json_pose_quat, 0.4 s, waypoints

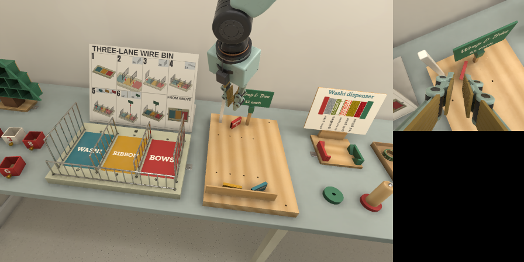R 806 -71 144, 17 -36 -92, -96 -26 -8, 18. Camera 373 439 603, 57 -46 -68, -59 -80 6
{"arm": {"position": [0.806, -0.071, 0.144], "rotation": [0.093, 0.773, -0.600, 0.183], "gripper": 0.018}}

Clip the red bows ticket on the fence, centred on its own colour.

{"arm": {"position": [0.807, -0.096, 0.070], "rotation": [0.107, 0.717, -0.664, 0.183], "gripper": 0.019}}
